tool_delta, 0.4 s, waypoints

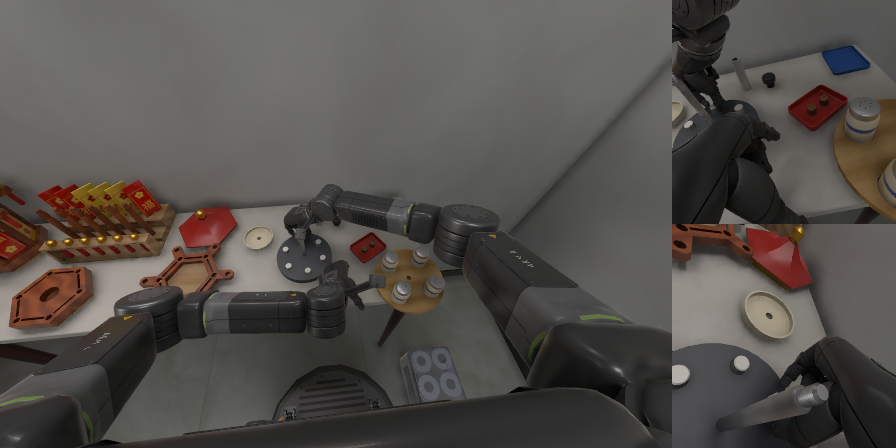R -116 619 452, 0 100 0, -87 0 49, 17, tips 15 24 124, 15 70 126, 6 43 73, -10 40 66, -21 38 58. L 45 588 274, 41 91 12, 28 0 -96, 72, tips 15 12 123, 15 -106 124, 6 -44 75, -10 -40 66, -22 -39 60. Base. Head -6 50. Camera 653, 0 78 63, 100 0 0

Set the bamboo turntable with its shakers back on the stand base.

R498494476500502504523t500483500i500517500m500501501r500500500l501500500 L515504518500500500500t500500500i500501500m500500500r500500500l500500500 B500500500 E500499
